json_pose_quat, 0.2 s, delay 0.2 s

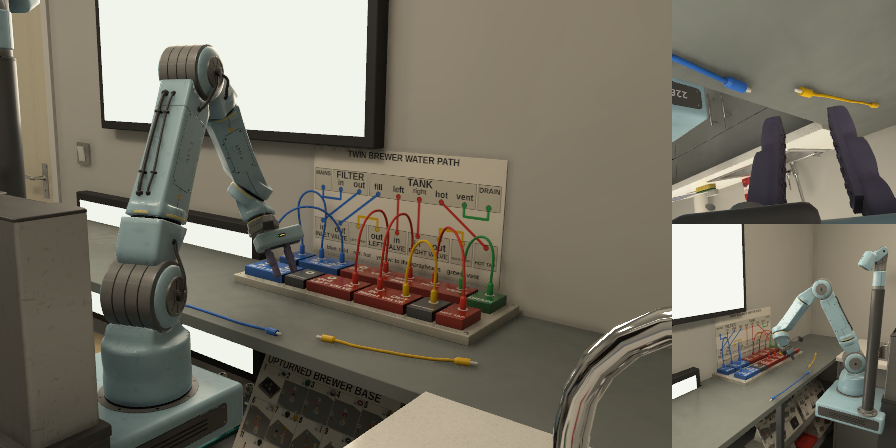R 416 16 108, -11 -54 -84, 90 -42 15, 27. Base. Camera -575 -856 474, 79 58 -19, 59 -81 2
{"arm": {"position": [0.416, 0.016, 0.108], "rotation": [0.210, 0.819, 0.496, -0.195], "gripper": 0.027}, "base": [0.000, 0.000, 0.000]}

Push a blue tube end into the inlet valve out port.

{"arm": {"position": [0.338, -0.001, 0.068], "rotation": [0.247, 0.746, 0.516, -0.340]}}
